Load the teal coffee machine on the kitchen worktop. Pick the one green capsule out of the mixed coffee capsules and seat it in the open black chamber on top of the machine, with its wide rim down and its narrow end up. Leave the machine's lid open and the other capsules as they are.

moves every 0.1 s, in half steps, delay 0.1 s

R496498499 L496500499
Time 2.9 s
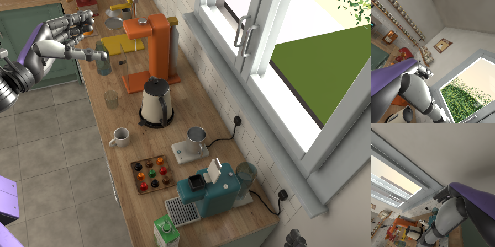C552 R565714315453515587588521543168t526482716i537682718m507683719r478684713l451681680e530787163 L434668467593504536536503407169t526518716i537318718m507317719r478316713l451319680e311743469

Li499500500m500503500
Li496500500m500534497r500518502l500504502
Li493500499m501577474r501572489l503539511
Li492500499m503593433r503602448l510593492
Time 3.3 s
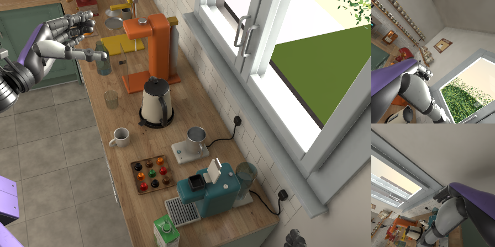C552 R565714315453515587588521543168t526482716i537682718m507683719r478684713l451681680e530787163 L434668467593504536536503407154t526519716i533318718m507359713r478347714l452332686e311743469

Li494499499m503565426r504585407l513604443
Lm503526449r503537421l509564421
Li499500500r501506460l502516440
Lm500501490l500499478
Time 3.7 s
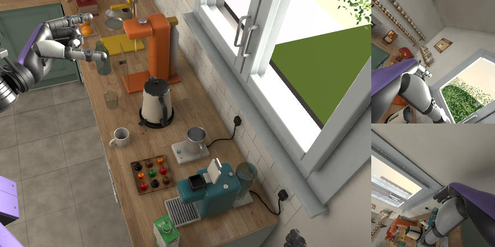C552 R565713315453515587588521543168t526482716i537682718m507683719r478684713l451681680e530787163 L434668467593504536536503407122t526519716i527317717m511424638r482430619l463434614e311743469

Lm500500492r501499497l500497493
Lt500498501i500509502l501498495
L505504503500502502500t500489501i500518502l501499496
L518514512501504504500t500487501i500517501
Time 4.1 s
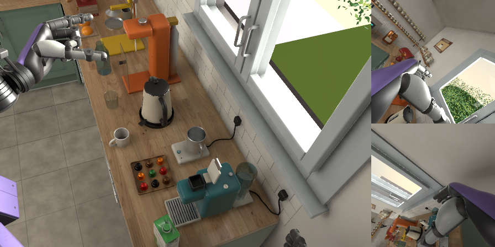C552 R565713315453515587588521543168t526482716i537682718m507683719r478684713l451681680e530787163 L435669467593505536536503407114t526516717i527328719m511424630r483429616l463431605e311743469

L534530522500506508500t500487501i500512500
L545546528499510512500i500512500
L551560527499512516500i500513500
L554570526498514518500t499496498i499513500
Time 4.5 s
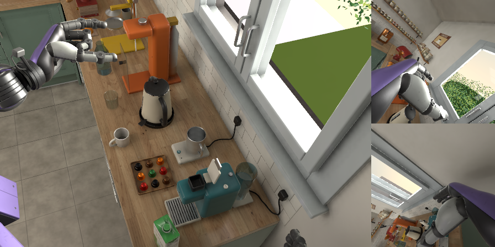C552 R565714315454515587588521543168t526482716i537682718m507683719r478684713l451681680e530787163 L445679472594515530529506405091t527502718i527347719m511424630r483429616l463432605e314751470

L551578519500516520500t499490500i499513500
L547584510500518520500t500488500i500513500
L541588500498516520500t500488500i500512500e501536496
L536588495498514520500t500489500i500512500e497524495
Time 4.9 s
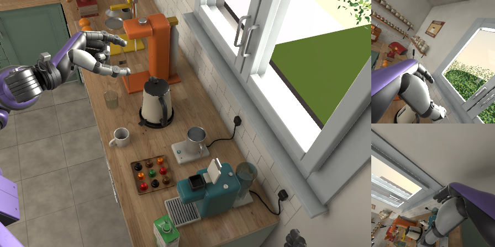C552 R565714315454515587588521543168t526482716i537682718m507683719r478684713l451681680e530787163 L457698474594530517515509402071t526490718i526363719m511424630r483429616l463432605e318765469

L531588490497516522500t500489500i500512500e497522495
L529592488497516522500t500489500i500505500e495518495
L528592485497516522500t500489500i500505500
L524592483499516522500t500489500
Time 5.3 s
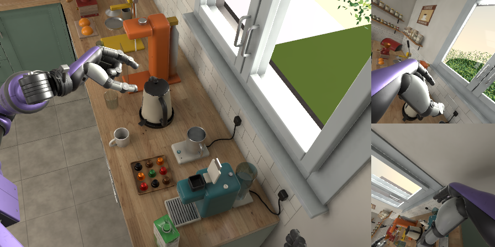C552 R565714315453515587588521543168t526482716i537682718m507683719r478684713l451681680e530787163 L464719471589546506502509400052t526476718i526372719m511424629r483429616l463432605e318774467

L523592480500514520500t500489500
L521592480498514520500t500489500
L521594480498514520500t500497499i500506499m500499500r500500499l500500499e488492499
L519594479498514520500t500499500i499501500m500499501r499500500
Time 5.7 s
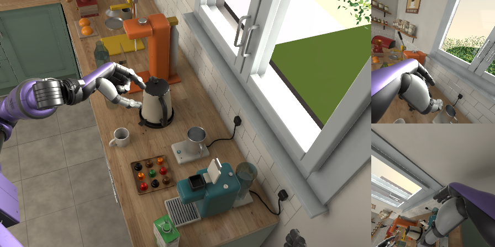C552 R565714315453515587588521543168t526482716i537682718m507683719r478684713l451681680e530787163 L469741467581559497490508401038t526463718i527376719m511424629r483430615l463432605e317781465

L517594477498514520500t500495500i500503500m500499500
L515592477498512518500t501486498i501510498m500500496r500499496l501499497
L513594476499512516500t500497500i500499500m500500501r500500501l501500500
L513594476499512516500i499497500m500500502r500500501e493486503
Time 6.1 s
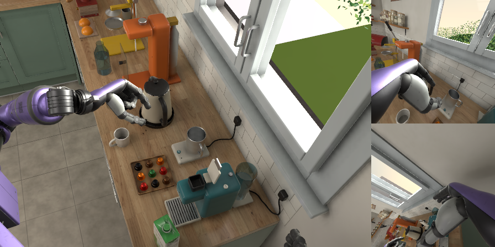C552 R565713315453515587588521543168t526482716i537682718m507683719r478684713l451681680e530787163 L472760462572568489480506402026t527455717i527382718m511424627r483429613l463431602e316784464

L511596476499510516500i499494501e491480506
L507594475499510514500e495486503
L503596474498508512500e498496502
L501596474498508510500e498500500
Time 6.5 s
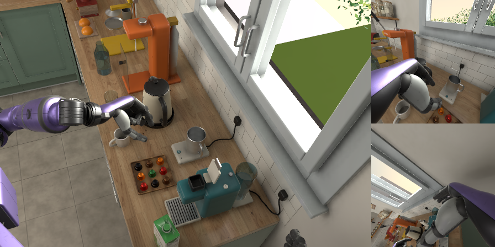C552 R565713315453515587588521543168t526482716i537682718m507683719r478684713l451681680e530787163 L475784456562576483471502404034t526460718i527376719m511424630r483430615l463432604e312788461

L497594475500506508500
L495588474
L493578476
L492564482e496520489
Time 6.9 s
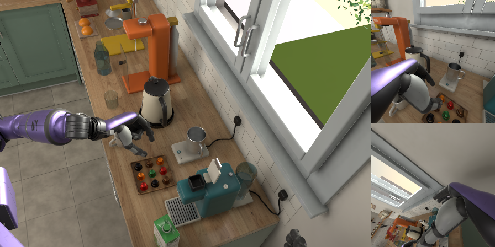C552 R565714315453515587588521543168t526482716i537682718m507683719r478684713l451681680e530787163 L475804451559579481468501405034t526460718i527376719m511424630r483430615l463432604e308796456

L491548486e503510495
L492534490e510506500
L495518495
hold
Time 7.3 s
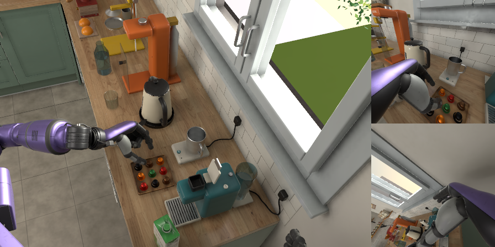C552 R565714315453515587588521543168t526482716i537682718m507683719r478684713l451681680e530787163 L474812449559578481469501405034t526460718i527376719m511424630r483430615l463432604e305800452

hold
hold
hold
hold
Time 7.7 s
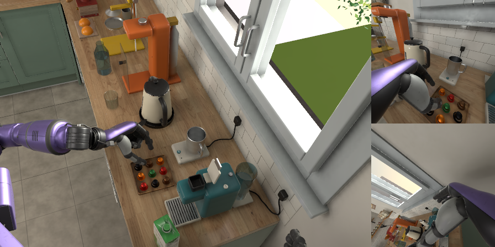C552 R565713315453515587588521543168t526482716i537682718m507683719r478684713l451681680e530787163 L474812449559579481469501405034t526460718i527376719m511424630r483430615l463432604e305800453

L495498497
L493498496
hold
hold
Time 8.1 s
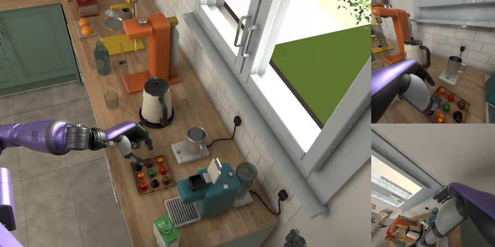C552 R565713315453515587588521543168t526482716i537682718m507683719r478684713l451681680e530787163 L473812449559579481469501405034t526460718i527376719m511424630r483430615l463432604e305800452

hold
L503500486t500494500i500506500
L508500471i500509500
L513504458498500502500t500494500i500504500
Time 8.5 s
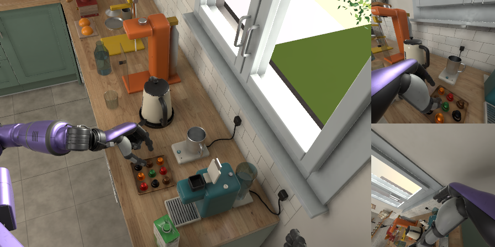C552 R565713315453515587588521543168t526482716i537682718m507683719r478684713l451681680e530787163 L474813447559579481469501405030t526457718i527379719m511424630r483430615l463432604e306800453

L516508452t500495500i499504500
L516516452t500498500i500502500m500500499e554508516
L515524456t500498500i500503500m499500500e548520506
L509534469t500498499i500503499
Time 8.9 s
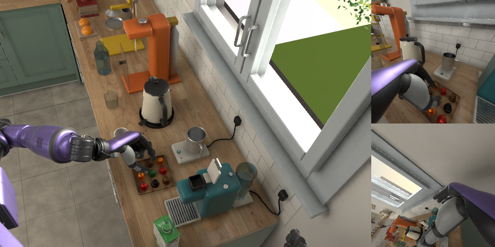C552 R565714315454515587588521543168t526482716i537682718m507683719r478684713l451681680e530787163 L479816436558579482470500405022t526452718i527384719m511424629r483430615l463432604e316800456

L504542482t500493499i500507499m500500496r500499496l500499497
L499536494t500499500i500502500m499500500r500501500l501500500
L497526497t500497499i501504499m499500498r500500498l500500498
L496512501t500504501i500497501m499499503r500500503l500501502
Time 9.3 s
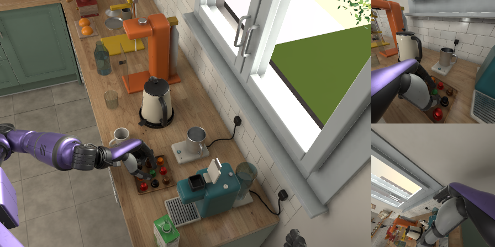C552 R565713315453515587588521543168t526482716i537682718m507683719r478684713l451681680e530787163 L480824434558579481469500405016t526448717i528388719m510424628r483430614l463431603e315805454

Lt500503501r500500502
Li500497501m499500503
Lt500496500i501504500m499500501
Lt500494500i501506500
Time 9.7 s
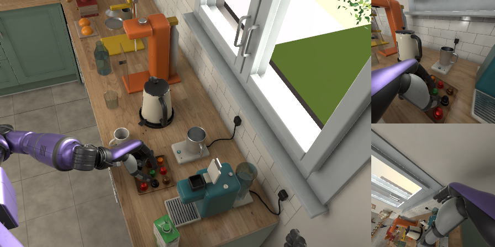C552 R565714315453515587588521543168t526482716i537682718m507683719r478684713l451681680e530787163 L480824434558579480468499405019t526450718i529385720m509424630r483430616l462432604e314805453

Lm499500500
Lt500496500i501506499
Lt500496500i501506500m499500500
Lt500496500m499500500
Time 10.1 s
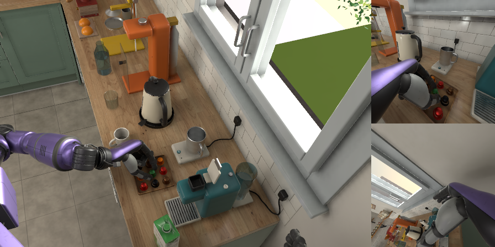C552 R565714315453515587588521543168t526482716i537682718m507683719r478684713l451681680e530787163 L480824434558579480469499405009t527443718i530393720m509424630r483430616l462432604e314805453

Lt500496500i501504500
Lt500499500i500502499
Lt500496499i499505498m501500498r500499498l501499499
Lt500493497i499508497m501500494r500500495l501499495
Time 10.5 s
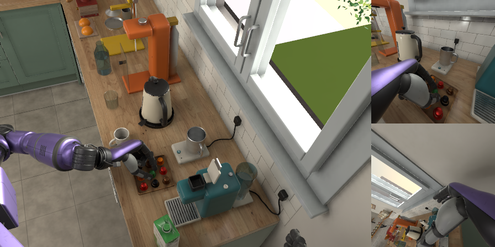C552 R565714315453515587588521543168t526482716i537682718m507683719r478684713l451681680e530787163 L480824434558579480469499405006t527442718i530395720m508424629r483430615l462432604e314805453

Lt501490497i500510497r500500495l502499495
Lm501500494r500500495l501499496
Lt501490497m501500495r500499495l501499496
Li500509497m501500495r500499495l501499496
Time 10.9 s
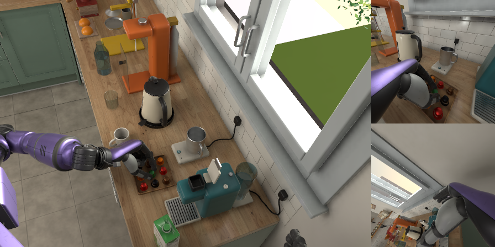C552 R565714315453515587588521543168t526482716i537682718m507683719r478684713l451681680e530787163 L480824434558579480469499405006t526441717i530397719m510424622r483429609l463430598e314805453

Lt501489497m501500495r500499495l501499496
L496496501m501500495r499499495l500499496
L501484504i500510497m501500495r499499495l500499496
L510468512m500500495r499499495l500499496
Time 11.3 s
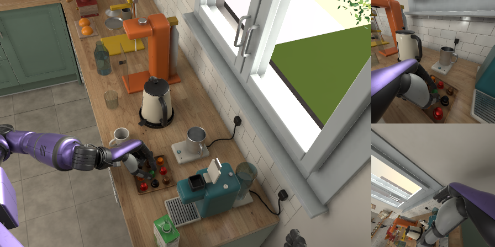C552 R565714315453515587588521543168t526482716i537682718m507683719r478684713l451681680e530787163 L480823434558579480469499405006t526441717i528397719m511423615r483429602l462429592e315805454

L519448518m500499495r500498497l500499497e554488524
L522430521e566488526
L524418521m500498497r499497498l500499499e582506517
L523416515
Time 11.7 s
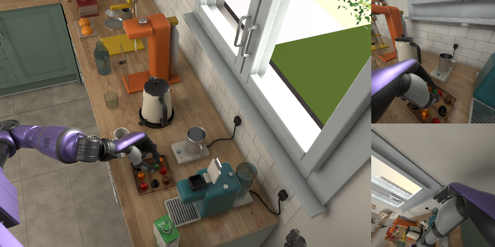C552 R565714315454515587588521543168t526482716i537682718m507683719r478684713l451681680e530787163 L485810438558579480469499405006t526441717i528397719m512422610r483427599l462427590e325802458

L523416507
L521418498500500498500
L521420490501498496500
L520424482
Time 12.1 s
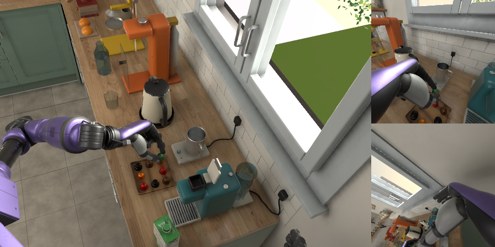C552 R565714315454515587588521543168t526482716i537682718m507683719r478684713l451681680e530787163 L491792438558579481470499405007t526441717i528397719m512421609r482426598l461427589e342799462

L519426477500500498500
L520426474500500498500
L521426468
R497498497 L524426464498500498500t500490497r500499499
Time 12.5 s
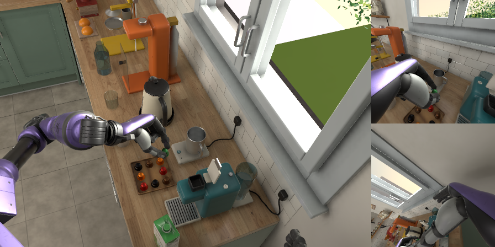C552 R565714315454515587588521543168t526482716i537682718m507683719r478684713l451681680e530787163 L495776433559579483472500404007t526441717i528397719m512421609r482426598l461427589e362795463

L525426460498498500500
L526428456e613468489
L526434456e589454496
L523444460500500498500e558436506
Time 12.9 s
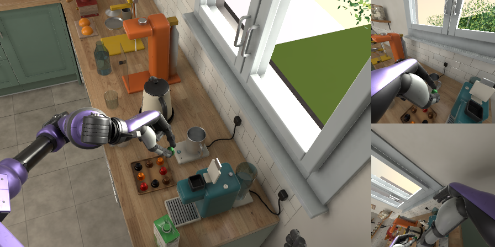C552 R565714314454515587588521543168t526482716i537682718m507683719r478684713l451681680e530787163 L501761424559579484474500403007t525441717i528397719m512421609r482425598l461427589e385786462

L522450462e534422515
L521456459e528420512
L521464458e527426508
L526470454e530434502
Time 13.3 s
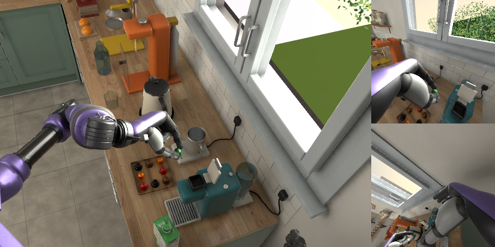C552 R565714314454515587588521543168t526482716i537682718m507683719r478684713l451681680e530787163 L508751415560579485475501403007t525441717i528397719m512421609r482425598l461427589e394767465

L528482455e534452493
L529494459496502499500e533476489
L523504468e525492489
L514508481e511502494
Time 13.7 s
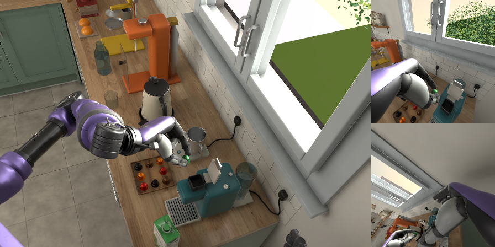C552 R565714314453515587588521543168t526482716i537682718m507683719r478684713l451681680e529787163 L515749406559579485475501403007t525441717i528397719m512421609r482425598l461427589e403757463

L504506491498502498500e498508502
hold
hold
hold
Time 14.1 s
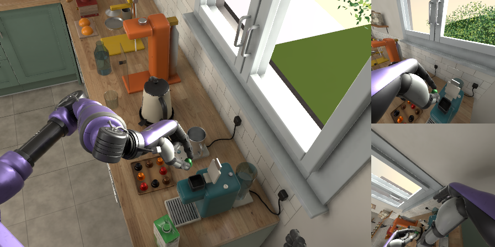C552 R565714315453515587588521543168t526482716i537682718m507683719r478684713l451681680e530787163 L516750405560579485474500403007t525441717i528397719m512421609r482425598l461427589e402756463

L508502490t500490497i502510497e507494497
L519504477498500500500e516478493
L526506467e525472489
L529512461e527470487
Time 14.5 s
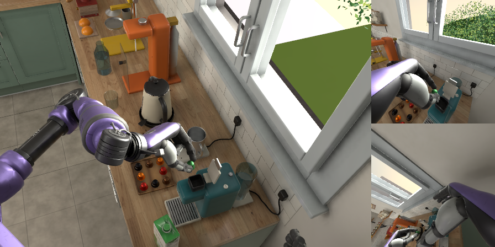C552 R565713315453515587588521543168t526482716i537682718m507683719r478684713l451681680e530787163 L520751401560579484475500403007t524441717i528397719m512421609r482425598l461427589e404751462

L526524465e520480492
L522532472e511484494
L512540482498502500500e498488500
L504540489e486492507
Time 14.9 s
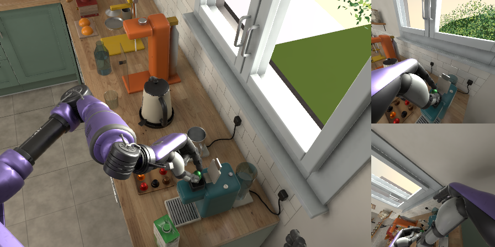C552 R565714315453515587588521543168t526482716i537682718m507683719r478684713l451681680e530787163 L525758395560579485475500403007t524441717i528397719m512421609r482425598l461427589e406745462

L497534495e489502504
L496522499
L496510499
hold
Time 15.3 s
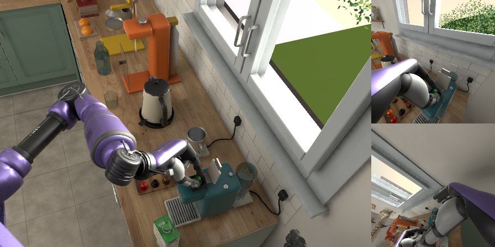C552 R565714315453515587588521543168t526482716i537682718m507683719r478684713l451681680e530787163 L525764395560578484474499403006t524440716i528396719m512421609r482425598l461427589e404745463

hold
hold
Lt500496499i500506498
Lt500501500i500501500l500500501
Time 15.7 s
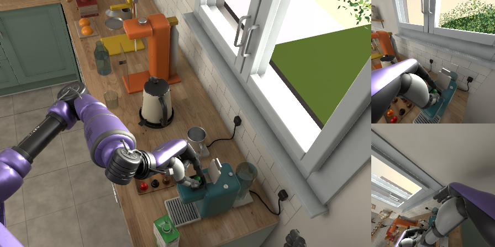C552 R565714315453515587588521543168t526482716i537682718m507683719r478684713l451681680e530787163 L525764395560578483474499403006t524440716i528396719m512421609r482425598l461427589e403745463

Lt500502500i500499500l500500501
Lt500503500i500498500l501500500
Lt500505500i500497499l501500500
Lt500511501i499492500m500501503r500501503l501501503
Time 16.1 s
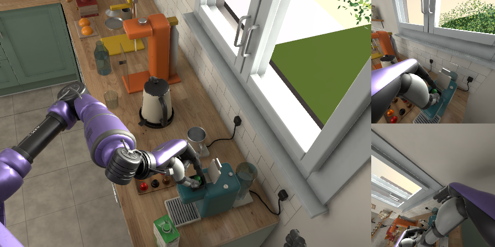C552 R565714315453515587588521543168t526482716i537682718m507683719r478684713l451681680e530787163 L525764395560579483474499403008t525441716i528392719m512421609r482425598l461427589e404745463

Lt501516502i499488500m500506508r501506506l502505505
Lt502519502i499491500m499501510r500503510l501502505
Lt502519503i499494500m500501507r500501506l501502508
Lt500504501i499500500m499496509r500501504l501501507
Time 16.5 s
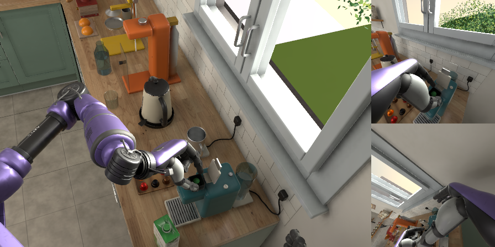C552 R565714315453515587588521543168t526482716i537682718m507683719r478684713l451681680e530787163 L525764395560579483474499403032t526459718i527380719m511424619r483429607l462430596e404745463

L496490499t500504500i500493500m500498507r500500504l501501507
L492474500i500493500m500498506r500500504l501501504
L481458502i500494500m500500503r500500504l501500503e498474500
L468446505m500501503r500500504e480448508
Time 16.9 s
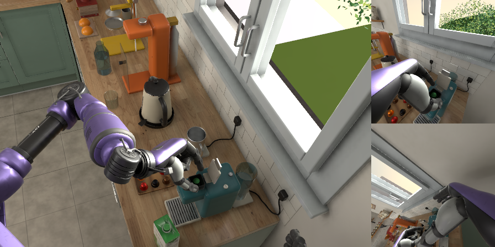C552 R565714315453515587588521543168t526482716i537682718m507683719r478684713l451681680e530787163 L524760395560578484474499403040t526463718i527373719m511422627r483429612l463432603e403742463

L453440510r500500504e465440513
L440442514m500501502e452442514
L435448515e452460514
L433450516e450470514
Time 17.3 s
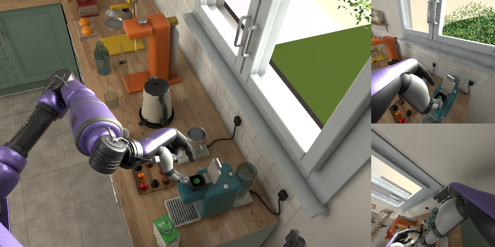C552 R565714315453515587588521543168t526482716i537682718m507683719r478684713l451681680e530787163 L512748398561578484475500403040t527463718i527373719m511423629r483429616l463431604e392729467

L433458516e447466511
L437466515e447472511
L447472511
L458480507
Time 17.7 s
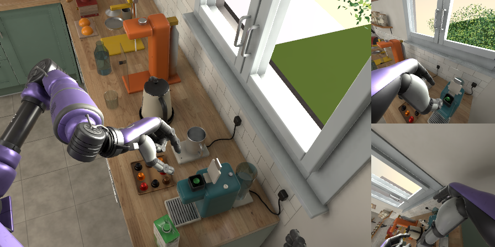C552 R565714315453515587588521544168t526482716i537682718m507683719r478684713l451681680e530787163 L501741401561578484475500403040t526463718i527373719m511424629r483429616l463431604e381723470

R498498500 L474488505
L489492502
hold
hold
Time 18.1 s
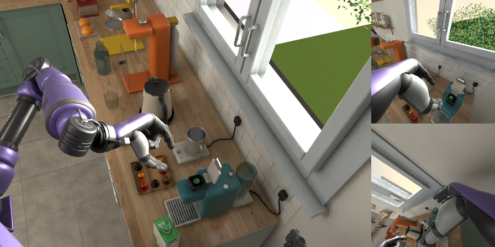C552 R565714315453515587588521543168t526482716i537682718m507683719r478684713l451681680e530787163 L496739402560578483474499403040t526463718i527373719m511424629r483429616l463431604e376722471

hold
hold
hold
hold
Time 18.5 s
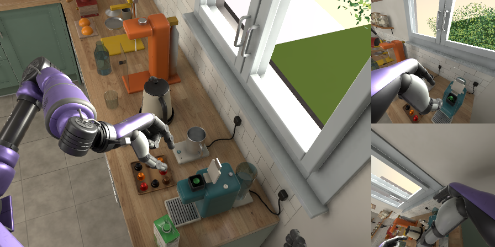C552 R565714315453515587588521543168t526482716i537682718m507683719r478684713l451681680e530787163 L496739402560579483474499403040t526463718i527373719m511424629r483429616l463431604e376722471

hold
hold
hold
hold
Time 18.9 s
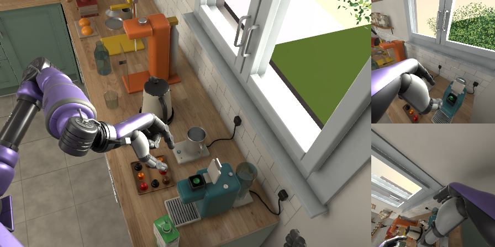C552 R565714315453515587588521543168t526482716i537682718m507683719r478684713l451681680e530787163 L496739402560579483474499403040t526463718i527373719m511424629r483429616l463431604e376722471

hold
hold
hold
hold
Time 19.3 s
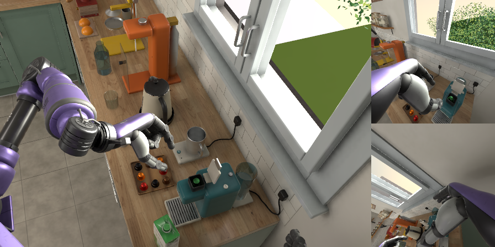C552 R565714315453515587588521543168t526482716i537682718m507683719r478684713l451681680e530787163 L496739402560579483474499403040t526463718i527373719m511424629r483429616l463431604e376722471

done
